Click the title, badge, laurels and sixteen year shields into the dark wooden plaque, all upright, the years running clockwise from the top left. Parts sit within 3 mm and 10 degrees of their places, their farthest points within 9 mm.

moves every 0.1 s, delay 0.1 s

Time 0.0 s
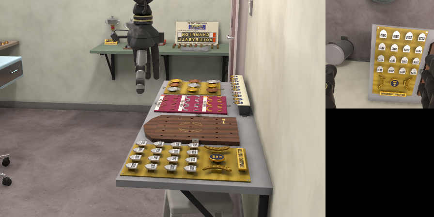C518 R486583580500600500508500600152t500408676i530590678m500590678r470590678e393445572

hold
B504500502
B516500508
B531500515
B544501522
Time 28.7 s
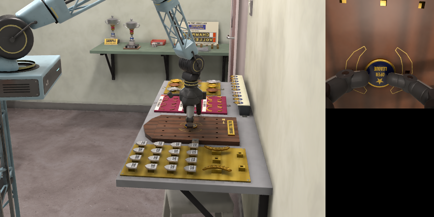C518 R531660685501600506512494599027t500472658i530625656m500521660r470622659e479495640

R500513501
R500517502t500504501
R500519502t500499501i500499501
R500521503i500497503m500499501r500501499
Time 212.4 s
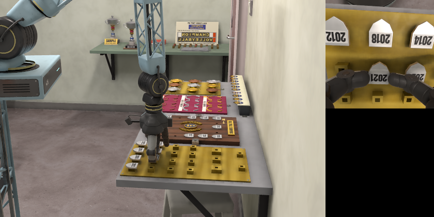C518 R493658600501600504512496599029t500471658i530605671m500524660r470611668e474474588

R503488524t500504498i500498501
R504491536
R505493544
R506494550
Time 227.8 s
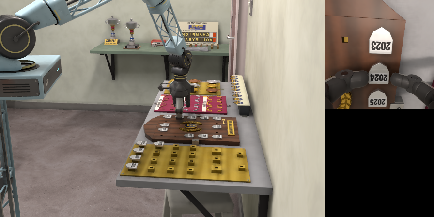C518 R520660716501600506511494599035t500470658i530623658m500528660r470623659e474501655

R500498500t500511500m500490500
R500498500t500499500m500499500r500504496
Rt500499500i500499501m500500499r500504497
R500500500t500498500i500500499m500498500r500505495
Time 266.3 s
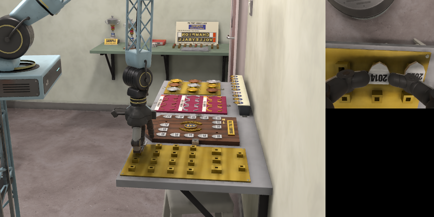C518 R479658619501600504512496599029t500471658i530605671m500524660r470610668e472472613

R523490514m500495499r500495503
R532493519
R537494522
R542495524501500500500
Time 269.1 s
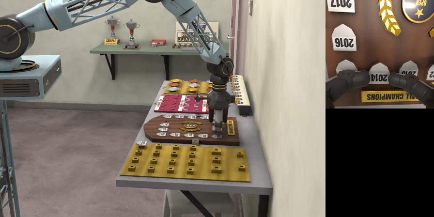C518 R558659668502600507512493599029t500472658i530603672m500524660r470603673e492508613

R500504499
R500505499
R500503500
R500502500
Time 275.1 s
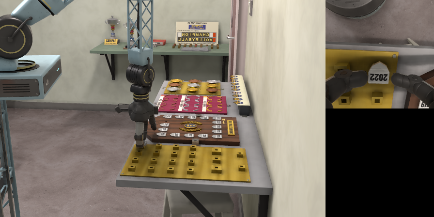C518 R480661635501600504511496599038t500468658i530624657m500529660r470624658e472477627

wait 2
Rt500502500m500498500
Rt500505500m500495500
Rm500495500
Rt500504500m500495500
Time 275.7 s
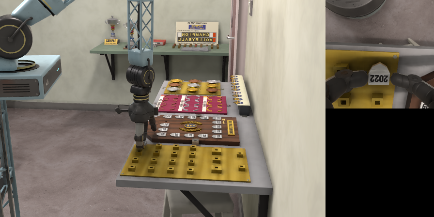C518 R480661635501600504511496599033t500470658i530624657m500527660r470624658e472477628

Rt500499499m500499499
Rt500500499i500498502m500496498r500499500
Rt500501498i500494505m500495497r500495504
Rt500503499i500493506m500495498r500493506
Ri500492506m500496499r500495504
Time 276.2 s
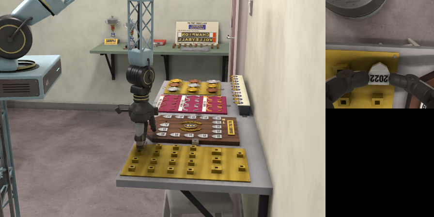C518 R480661635501600504511496599030t500471658i530621660m500524659r470618663e472477628

Ri500492506r500497502
R500499500i500492506
R500496500i500492505r500497502
R500493500t500503499i500492505m500496499r500495503
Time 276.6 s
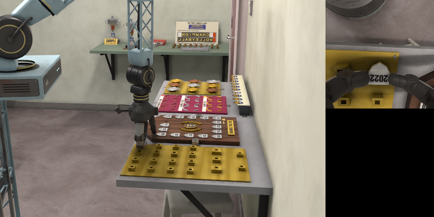C518 R480661635501600504511496599029t500471658i530613666m500524660r470613666e472477627

R501489502i500492505
R502486506r500495503
R506486515t500504499i500496502m500495499r500495503
R509488525
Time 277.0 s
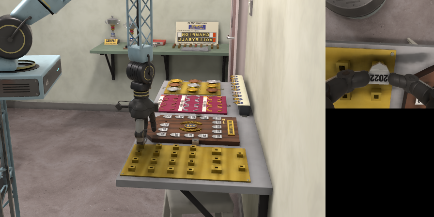C518 R481656637501600504511496599029t500471658i530604672m500524660r470608670e468472625

R513491535
R515493542m500495498r500497501
R517495547
R518497550
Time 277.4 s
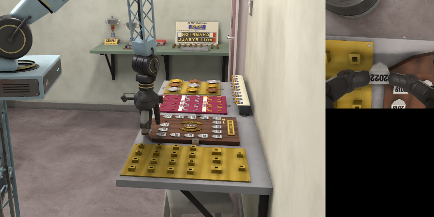C518 R485653650501600504511496599029t500472658i530602672m500524661r470604672e467471628

R519498552
R519499552
R519500552
R519502551
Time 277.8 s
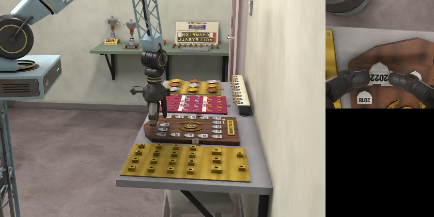C518 R494652674500600504511496599029t500472658i530602672m500524661r470602672e467476638

R518503548501500499500
R516504544
R514504538
R512506532
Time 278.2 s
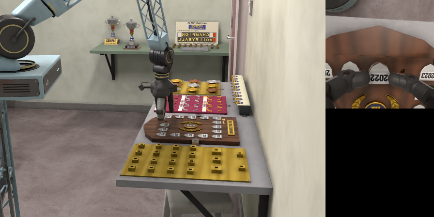C518 R500653692501600504512496599029t500472658i530602672m500524661r470602672e468482645

R509509523
R505511515501500500500
R503509507
R501507501
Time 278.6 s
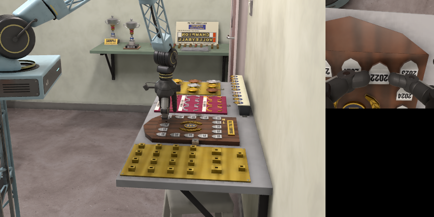C518 R504657703500600504511496599029t500472658i530602672m500524661r470602672e470488650

hold
hold
hold
R500500500
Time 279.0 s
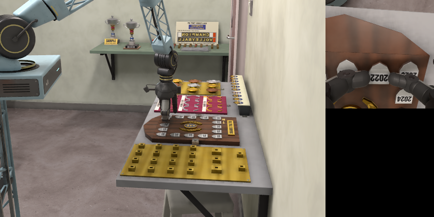C518 R504658703501600505511495599029t500472658i530602672m500524661r470602672e471490651

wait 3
R500501499
R500503499
R500504500
R500504500
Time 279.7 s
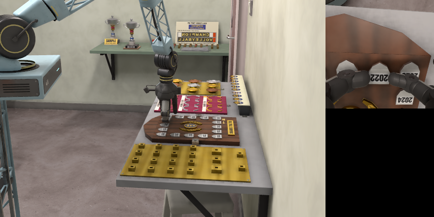C518 R504659703501600505511495599029t500472658i530602672m500524661r470602672e471490651

hold
hold
hold
R500500500t500501499m500497498
Rt500501500m500499500
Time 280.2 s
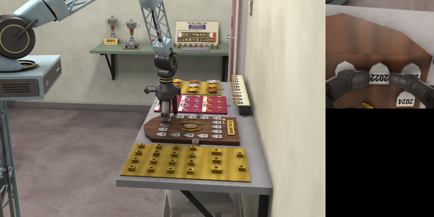C518 R504660703501600505511495599029t500472658i530602672m500524661r470602672e471491652

Rt500499500m500501500
Rt500499500
Rt500498500m500502500
Ri500509495m500503500r500509495
Rt500499500i500516490r500515490
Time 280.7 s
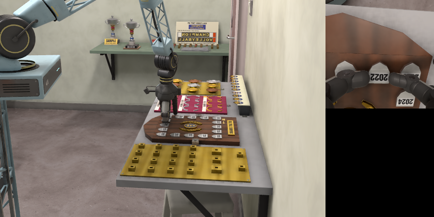C518 R504660703501600505511495599031t500471658i530602672m500525661r470603672e471491651

Ri500518488m500502499r500517488
Rr500513491
R499499500501500500500i500508494m500500499
R499498500t500505500i500505496m500495500r500505496
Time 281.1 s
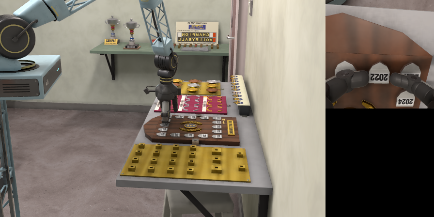C518 R504660703501600505511495599034t500470658i530620661m500527660r470621660e471491651

R499497499t500508500i500503497m500492500
Rm500493500
R500498500t500500499i500500499m500500499r500501499
Rt500498500i500504497m500499500r500503497
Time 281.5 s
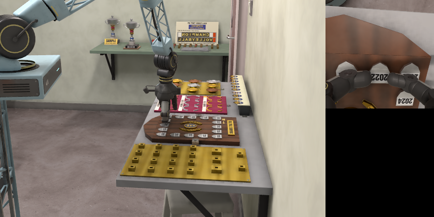C518 R503660703501600506511494599021t500477658i530620661m500521660r470621660e471490651

R500500500t500501500m500496500
R500502500t500504500
R500503500t500505500
R500505500t500501500m500499500
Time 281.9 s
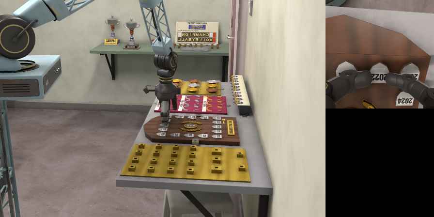C518 R504660703501600506511494599019t500476658i530622659m500518660r470621660e471490651

R500508500i500501499m500499500r500503497
R500511501r500502498
R500514501t500500501
R500517500i500501499
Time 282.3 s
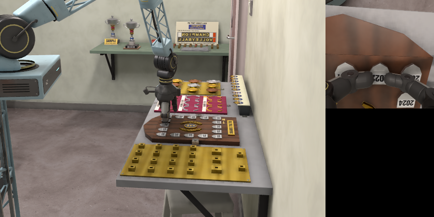C518 R504661703501600506512494599016t500478656i530622660m500517659r470620661e471492652

R500520500i500501499
R500520501r500503497
hold
hold
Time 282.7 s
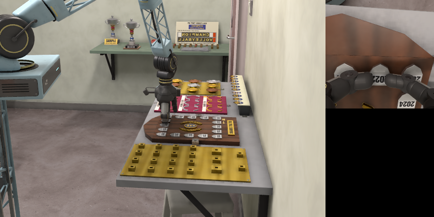C518 R504662703501600506512494599017t500478654i530620661m500518657r470619662e472492652

R500517500t500499505i500503497m500501505r500503497
R500514500t500492512i500504496m500507507r500503497
R500507501t500482516i500505496m500520515r500507494
R500499501t500479516i500503497m500526516r500508493
R500491500t500475515i500505496m500529515
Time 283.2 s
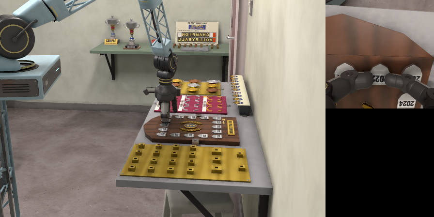C518 R504660704501600506512494599021t500476659i530621660m500521662r470618663e471491651

R499482497t500474510
R499470499501500500500m500517504r500505496
R497460500t500493502m500506501
R493455500t500501500m500498499
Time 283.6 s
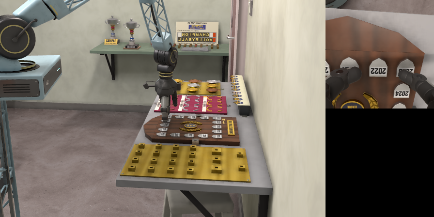C518 R503650703501600506512494599074t500451671i530624657m500548675r470623659e467482647

R489453501t500504500r500501499
R484457502t500504498m500496499
R479464503
R475476503
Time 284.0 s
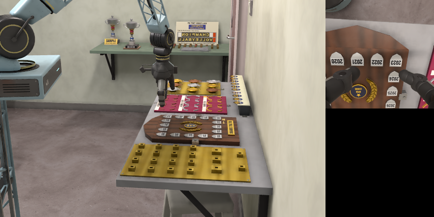C518 R499634704501600506511493599069t500453672i530625657m500545674r470625657e461471643

R475485503t500501500
R478493503
R481498503
R487501502
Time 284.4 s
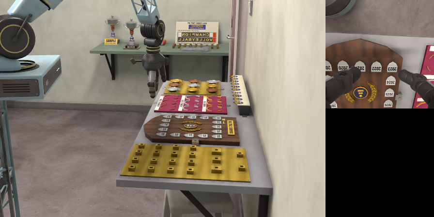C518 R488626705501600506512494599067t500454671i530625657m500544674r470625657e452463643

R492502500
R497501500
hold
hold
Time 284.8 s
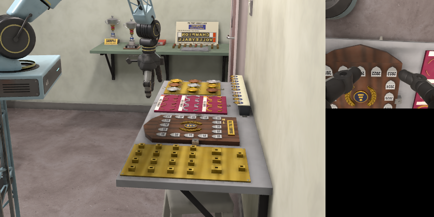C518 R485626705501600506511494599067t500454671i530625657m500544674r470625657e451463643

hold
hold
hold
hold
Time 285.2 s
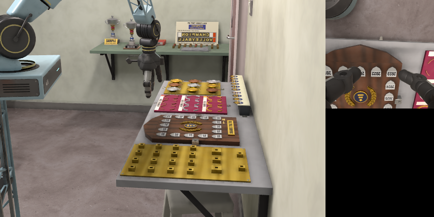C518 R485626705501600506511494599067t500454671i530625657m500544674r470625657e451463643

hold
hold
hold
hold
